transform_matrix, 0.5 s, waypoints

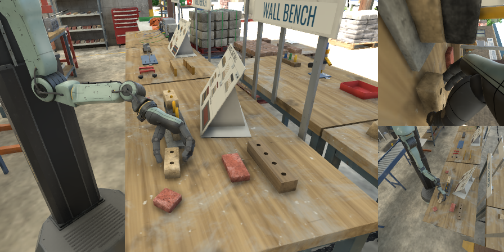R 599 120 895, 53 -55 -65, 71 70 -1, 62, tips 20 16 149, 27 97 150, 5 98 150, -17 96 145. Base. Camera 1064 -307 1359, -59 65 -49, 75 66 -4
matrix: -0.458 0.710 0.534 0.599 0.455 0.704 -0.546 0.120 -0.764 -0.007 -0.645 0.895; gripper: 0.062; thumb: 0.020 0.016 0.149; index: 0.027 0.097 0.150; middle: 0.005 0.098 0.150; ring: -0.017 0.096 0.145
base: 0.000 0.000 0.000

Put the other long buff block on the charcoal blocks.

matrix: -0.458 0.709 0.536 0.599 0.455 0.705 -0.544 0.120 -0.763 -0.005 -0.646 0.884; gripper: 0.047; thumb: 0.020 0.023 0.149; index: 0.027 0.088 0.150; middle: 0.005 0.089 0.150; ring: -0.017 0.088 0.145
